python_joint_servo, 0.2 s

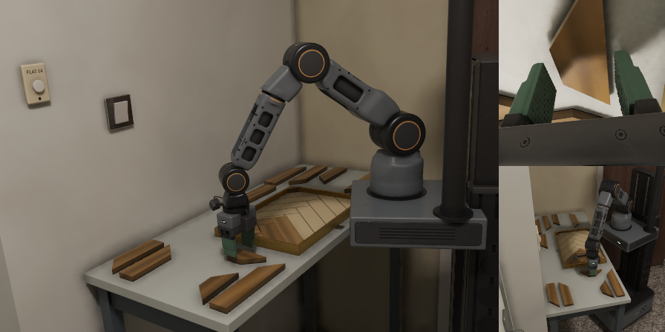R joints -23 44 106 0 30 53, 466 176 38, 0 0 -100, -49 -87 0, 58. Torso joints 533. Base. Camera 145 1382 602, 22 -94 -27, -98 -21 -7
arm.servo_j([-0.410, 0.765, 1.848, -0.006, 0.530, 0.927])
arm.gripper.move(0.058)
torso.move(0.533)
base.move(0.000, 0.000, 0.000)

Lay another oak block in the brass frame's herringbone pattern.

arm.servo_j([-0.409, 0.793, 1.840, -0.006, 0.510, 0.927])
